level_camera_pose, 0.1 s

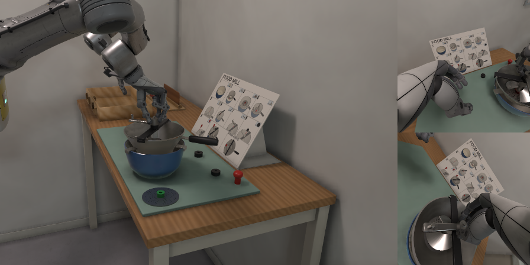R -132 362 1128, 13 98 -16, 76 0 65, 16, tips 16 34 134, 25 68 135, 6 66 135, -11 47 60. L -234 321 1337, 17 91 -39, -91 0 -41, 45, tips 14 -20 134, 25 -81 135, 7 -81 135, -11 -43 71. Base. Camera 560, 1 34 94, 100 -4 0
R467591532513598484576500565016t500500500i500500500m500500500r500500500 L442580584517591461409500459045t500500500i500500500m500500500r500500500 B500500500

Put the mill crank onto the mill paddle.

R467590532513598484576501565016t500500499i500501500m500501500r500499500
